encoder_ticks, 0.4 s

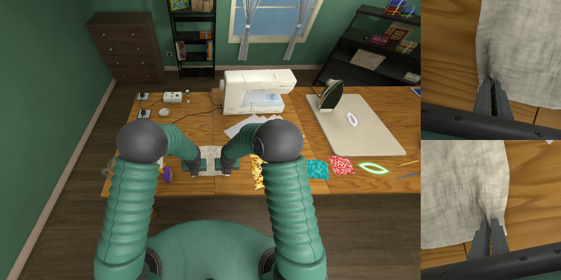R joints -14 44 4 114 -21 15 35, 471 -76 780, 15 0 -99, 4 -100 0, 6. L joints -14 43 5 115 -25 16 44, 464 75 780, 14 1 -99, 4 -100 0, 5. Torso joints 612. Base. Head 0 55. Camera 104 0 1588, 57 0 -82, 0 -100 0
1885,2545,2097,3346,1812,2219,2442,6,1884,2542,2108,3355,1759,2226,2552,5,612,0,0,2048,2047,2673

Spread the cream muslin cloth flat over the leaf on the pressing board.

1892,2548,2102,3346,1814,2214,2439,3,1882,2546,2106,3353,1759,2225,2554,3,611,0,0,2048,2047,2673
